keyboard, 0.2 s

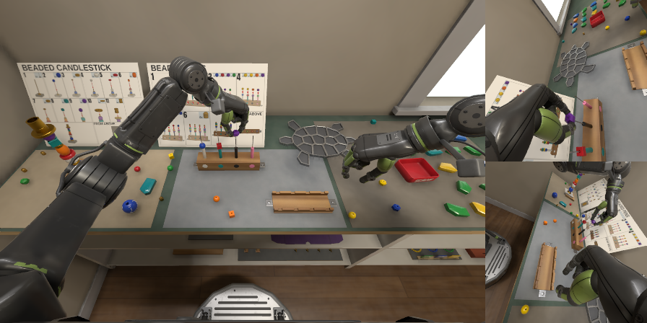R 277 394 280, -1 100 -2, -94 0 35, 12, tips 15 28 124, 15 66 126, 6 44 74, -10 40 66, -21 39 59. L -21 400 455, -1 100 1, -86 0 -51, 7, tips 15 -30 124, 16 -60 126, 7 -45 65, -10 -42 57, -21 -41 52. Base. Head 0 50. Camera 564, 0 77 64, 100 0 0

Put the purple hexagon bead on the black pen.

L> f4 x7
